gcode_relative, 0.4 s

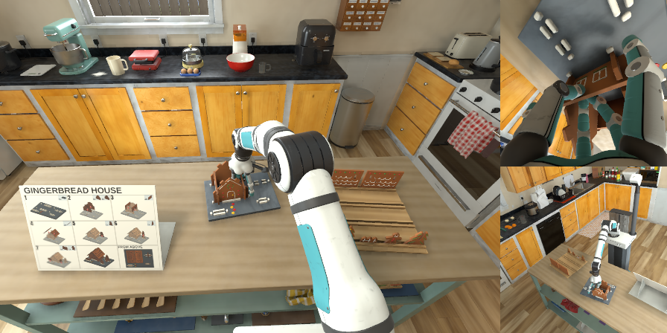R 745 201 943, 22 7 -97, -19 98 3, 2, tips 0 -9 145, 89 -29 145, 6 7 146, -6 7 146, -89 -29 145. Base. Camera 27 185 1674, 73 -2 -68, -3 -100 0

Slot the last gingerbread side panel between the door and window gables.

G91 G1 X-0.1 Y0.0 Z-7.4 A0.0 B0.0 C0.0 S0.0
M100 (thumb) 1.5 -17.0 14.0
M100 (middle) 11.3 15.9 16.8
M100 (ring) -9.1 11.5 10.9
